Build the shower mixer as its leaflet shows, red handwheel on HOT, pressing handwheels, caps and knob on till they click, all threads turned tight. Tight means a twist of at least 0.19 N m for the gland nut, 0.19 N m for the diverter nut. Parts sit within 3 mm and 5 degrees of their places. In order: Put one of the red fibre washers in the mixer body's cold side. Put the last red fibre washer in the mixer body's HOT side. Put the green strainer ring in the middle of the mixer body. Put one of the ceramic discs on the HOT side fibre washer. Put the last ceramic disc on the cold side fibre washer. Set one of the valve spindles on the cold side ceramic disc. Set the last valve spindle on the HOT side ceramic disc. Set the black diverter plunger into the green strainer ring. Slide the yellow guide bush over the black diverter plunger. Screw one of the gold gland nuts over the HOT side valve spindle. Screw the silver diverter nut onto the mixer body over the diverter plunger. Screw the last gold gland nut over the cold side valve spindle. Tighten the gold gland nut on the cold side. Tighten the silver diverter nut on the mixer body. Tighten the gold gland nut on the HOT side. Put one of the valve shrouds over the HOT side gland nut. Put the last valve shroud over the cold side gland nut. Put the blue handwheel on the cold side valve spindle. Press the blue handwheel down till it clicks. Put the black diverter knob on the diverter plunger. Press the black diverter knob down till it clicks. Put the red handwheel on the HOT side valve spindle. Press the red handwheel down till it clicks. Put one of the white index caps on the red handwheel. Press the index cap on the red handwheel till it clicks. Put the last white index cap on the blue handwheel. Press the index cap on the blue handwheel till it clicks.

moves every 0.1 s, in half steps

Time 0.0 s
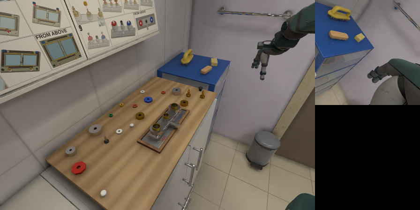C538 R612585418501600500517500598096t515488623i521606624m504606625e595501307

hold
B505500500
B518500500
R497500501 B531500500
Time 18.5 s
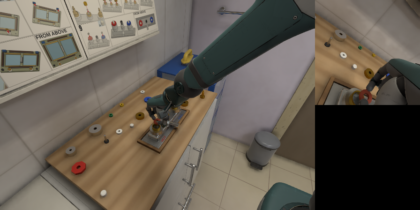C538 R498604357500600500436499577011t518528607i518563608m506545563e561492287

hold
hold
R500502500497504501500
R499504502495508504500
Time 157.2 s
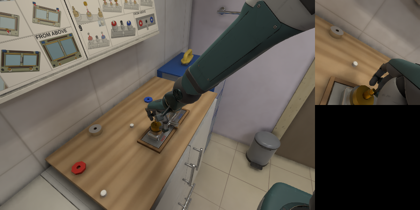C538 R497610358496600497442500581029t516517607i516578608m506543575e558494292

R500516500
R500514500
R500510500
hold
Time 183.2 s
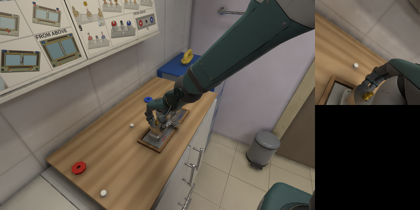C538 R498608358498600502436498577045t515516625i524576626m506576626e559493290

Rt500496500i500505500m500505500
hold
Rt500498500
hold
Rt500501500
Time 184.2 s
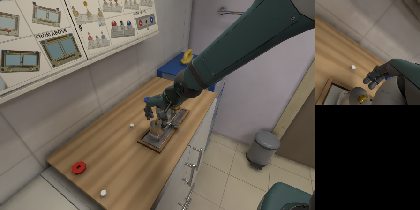C538 R498603358499600502436498577062t515509625i524586626m507586626e561492288

R501432538500506500500
R503452569500512500500
R509484596500514500500
R515510609500516500500
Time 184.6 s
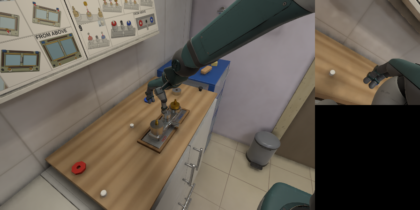C538 R499595374499600502443498582064t515508625i524586626m507586626e561492290

R521520610502516501500
R526526609502516501500
R531526609502516501500
R536524607500516500500
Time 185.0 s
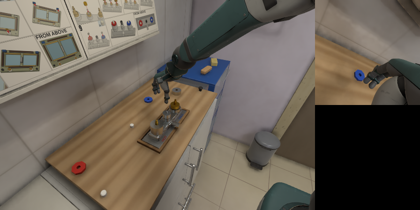C538 R503600396499600502453498588064t515508625i524586626m506586626e556498305

R540524605500516500500
R544524603502516501500
R548524603503514499500
R554524602503514499500
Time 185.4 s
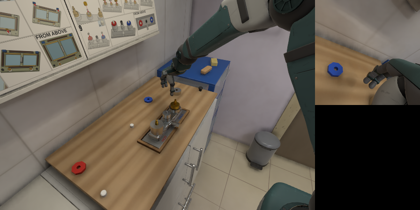C538 R512605417499600501462498593064t515508625i524586626m506586626e555507318

R556524598502514501500
R557524589502514501500
R552526577502512501500
R537528552502508501500
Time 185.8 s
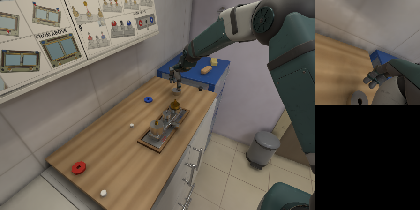C538 R522610434499600502471498596064t515508625i524586626m506586626e557516330

R521530527
R509518508
hold
R500500500500500500500
hold
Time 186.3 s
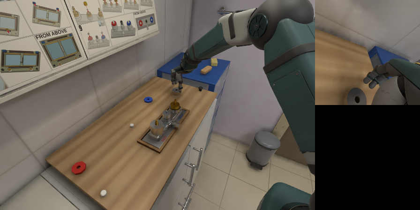C538 R524613436499600502472498596064t515508625i524586626m506586626e557519333

hold
R501508503
R499518506
R499528506
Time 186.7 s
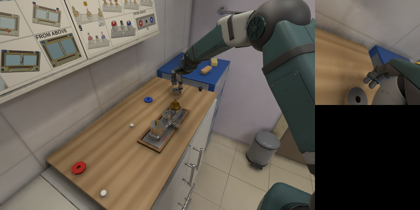C538 R524615437500600502472498596064t515508625i524586626m506586626e557521334

R498530503
R499528502
R500520500
R500510500
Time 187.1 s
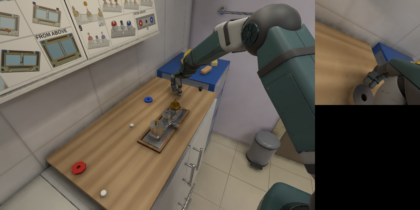C538 R524620437499600502472498596064t515508625i524586626m506586626e557524336

hold
hold
Rt500505500i500496500m500495500
hold
Rt500505500m500495500
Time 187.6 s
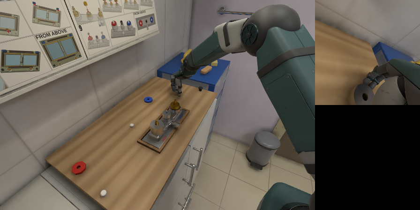C538 R524621437499600502472498596058t515511625i524584626m506583626e557524336

Rt500504500i500496500m500494500
Rt500504500i500496500m500494500
Rt500504500i500496500m500494500
Rt500504500i500494500m500494500
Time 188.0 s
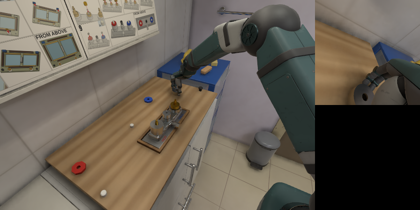C538 R524621437499600502472498596049t515514625i524580626m506577626e557524336

Rt500499500m500499500
Ri500494500
Ri500494500m500500499
Rt500505500i500498500m500496499
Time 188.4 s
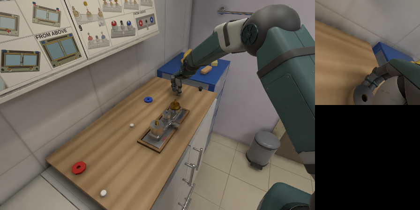C538 R524621437499600502472498596047t515513625i524574626m506576626e557524336

Rt501512499i499496499m500494499
Rt501518497i499494498m500491498
Rt501518497i499493498
Rt501518497i499491498m500491497
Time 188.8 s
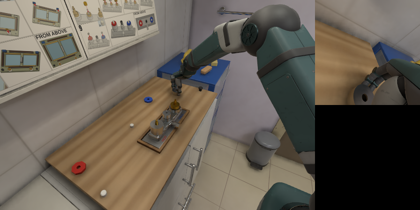C538 R524621437499600502472498596043t515516624i524574625m506574625e557524336

hold
hold
R498488496
R499476490
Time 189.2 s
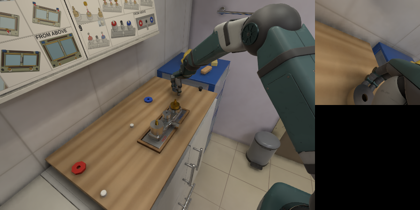C538 R523620437499600502472498596043t516516624i524573625m506573625e557523336

R497466470500498500500
R494462448500496500500
R493454426500496500500
R494446413500494500500
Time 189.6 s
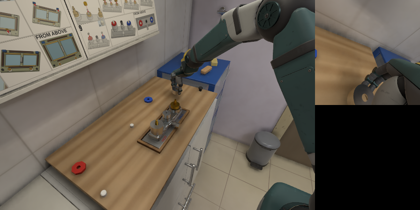C538 R523611425499600503470497595043t516516625i524573625m507573625e558514328

R493442405500494500500
R494442404498494499500
R496442405498494499500
R498440406498494499500
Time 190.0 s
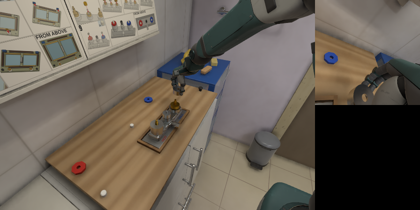C538 R522600406499600503465497594043t516516625i524573625m507573625e561501311

R500444409498494499500
R500450417498494499500
R500462437
R501474459
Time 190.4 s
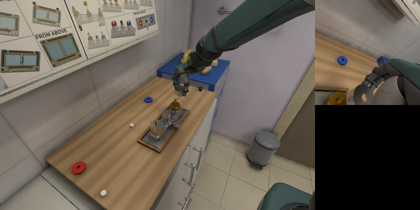C538 R523590391499600503462497593043t516516625i524573625m507573625e565493295

R501488479
R498496492
hold
R498498499500500500500
R497500501
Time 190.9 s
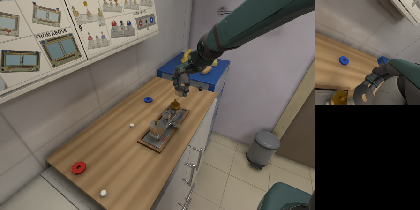C538 R523589389499600502462498593043t516516625i524573625m507573625e566492293

R487510502500498500500
R477524503500496500500
R473540503500494500500
R476550502
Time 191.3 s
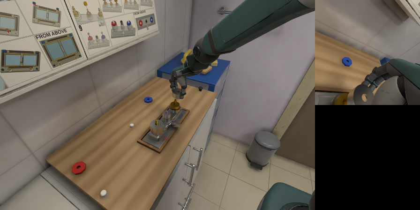C538 R520593390499600502460498592043t516516625i524573625m507573625e564494296

R486554501500496500500
R493550500
R498538499
R499524497
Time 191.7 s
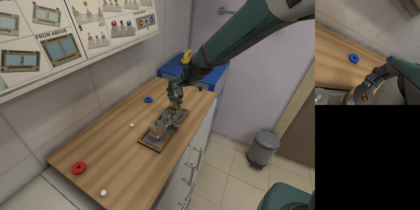C538 R517603390499600502458498591043t516516625i524573625m507573625e561496302

R499510497
hold
R500500500
hold
hold
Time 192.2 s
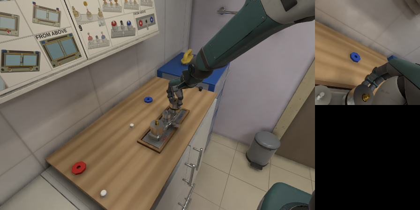C538 R517606390499600502459498591043t516516625i524573625m507573625e561497303

R500504500
R498508499
R498510499
R498510499t500513498i499494499m500493498
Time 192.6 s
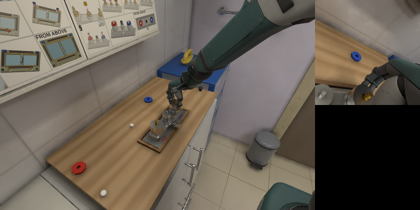C538 R517607390499600502458498591043t516516625i524573625m507573625e560497304

R500506500t500504500i500498500m500498500
Rt500499500i500501500m500501500
Rt500497500i500503500m500503500
Rt500496500i500505500m500505500
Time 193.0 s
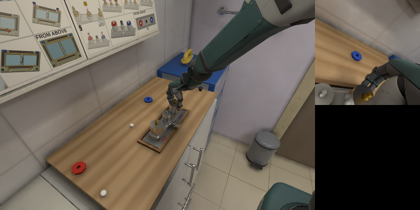C538 R517608390499600502458498591048t515513625i524576625m507576625e560497304

hold
Rt500499500i500504500m500504500
Rt500501500
Rt500502500
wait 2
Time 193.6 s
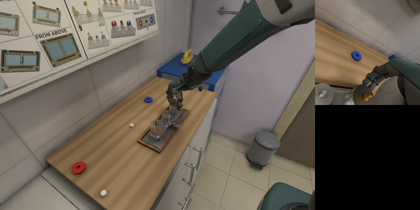C538 R517608390499600502458498591053t515513625i524580625m507580625e560497304

R500484500t500498500i500503500m500503500
R497466501
R493440508
R483430518
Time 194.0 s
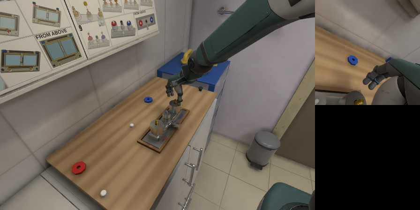C538 R516599391499600502458497591057t515511625i524583625m507583625e561496301

R461452538500496500500t500499500
R443488557500494500500
R433526567500494500500
R432548564500494500500
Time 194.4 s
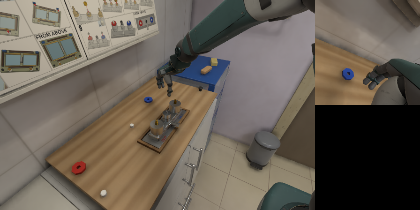C538 R507597401499600502456498590058t515511625i524583625m507583625e557500308

R430560559502494501500
R431562557502494501500
R436558553502494501500
R440552546
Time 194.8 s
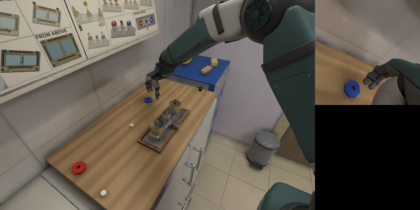C538 R493609413499600501452498588058t515510625i524583625m507583625e547512322

R455538534502496501500
R471526522
R484512511
hold
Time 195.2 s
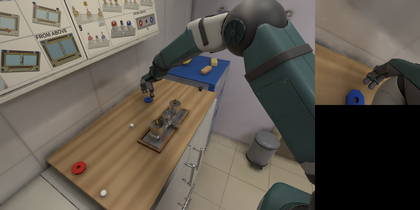C538 R486615419499600502450498587058t515510625i524583625m507583625e543520327

hold
hold
R498516503
R496532507
R496538507
